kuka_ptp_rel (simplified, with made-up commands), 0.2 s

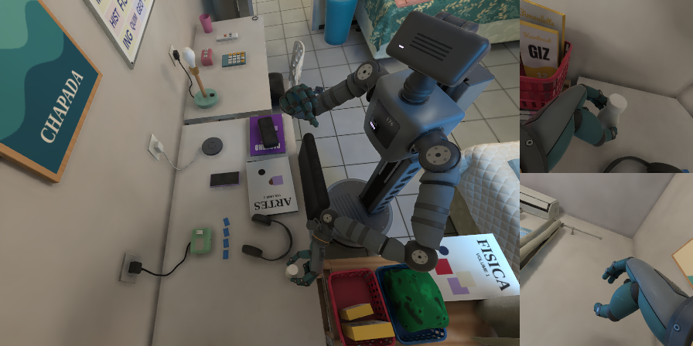R joints 44 19 -21 114 -44 25 135, 381 23 1271, -2 99 14, 18 -13 98, 49, tips 15 15 124, 23 79 125, 6 78 125, -10 40 66, -21 39 60. L joints 55 53 -81 106 2 -90 172, 541 305 854, 83 0 -56, 0 -100 0, 35, tips 15 -22 124, 24 -70 125, 6 -73 125, -10 -40 62, -21 -39 56. Torso joints 677. Camera 578 407 1739, -4 -50 -87, -95 29 -12

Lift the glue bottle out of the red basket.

R: PTP_REL {A1 -0.12, A2 0.75, A3 0.97, A4 -1.40, A5 0.08, A6 4.31, A7 -1.78}
R: GRIP(49.1)
L: PTP_REL {A1 -2.29, A2 0.39, A3 5.45, A4 2.36, A5 -0.78, A6 -1.57, A7 -4.32}
L: GRIP(20.3)
L: SET_ring({ring_x 0.1, ring_y 0.1, ring_z -1.5})
